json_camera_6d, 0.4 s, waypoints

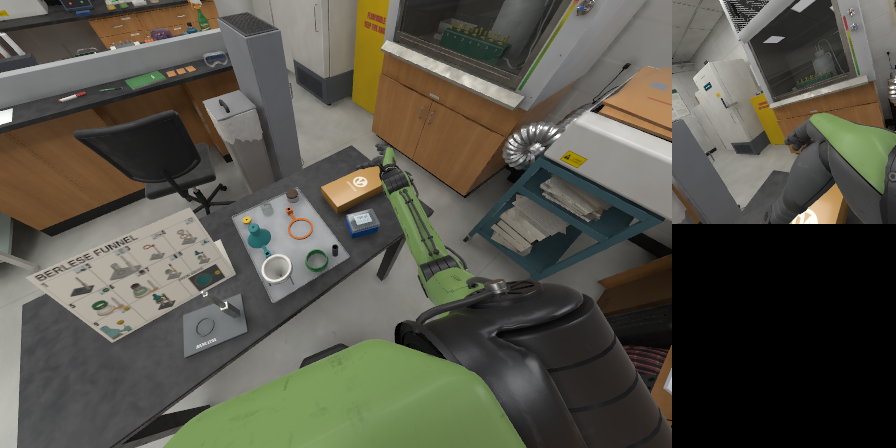R 121 -244 815, -59 -25 77, 65 -71 27, 96, tips 15 -12 123, 21 106 124, 4 106 125, -13 107 122. Base. Camera 834, 0 -56 -83
{"arm": {"position": [0.121, -0.244, 0.815], "rotation": [-0.479, -0.659, -0.580, 0.652, -0.709, 0.268], "gripper": 0.096, "thumb": [0.015, -0.012, 0.123], "index": [0.021, 0.106, 0.124], "middle": [0.004, 0.106, 0.125], "ring": [-0.013, 0.107, 0.122]}, "base": [0.000, 0.000, 0.000]}

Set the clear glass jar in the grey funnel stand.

{"arm": {"position": [0.119, -0.244, 0.813], "rotation": [-0.478, -0.659, -0.581, 0.652, -0.709, 0.268], "gripper": 0.096, "thumb": [0.015, -0.012, 0.123], "index": [0.021, 0.106, 0.124], "middle": [0.004, 0.106, 0.125], "ring": [-0.013, 0.107, 0.122]}, "base": [0.000, 0.000, 0.223]}
